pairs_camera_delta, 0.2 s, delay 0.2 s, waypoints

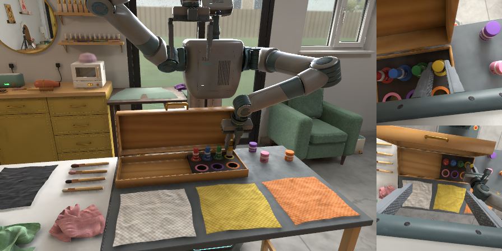R 8 -268 951, -1 93 36, 99 -5 15, 128. L 199 100 1187, -8 69 71, 99 -5 16, 27. Base. Camera 600, 1 -93 -36

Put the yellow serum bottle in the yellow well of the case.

R: position x=+0 y=+0 z=+0 rotation rx=-0.1 ry=+0.0 rz=+0.0 | L: position x=+1 y=+3 z=+1 rotation rx=-0.1 ry=+0.4 rz=-0.1 grip=-8 | base forward=+0 left=+0 turn_left=+0.0
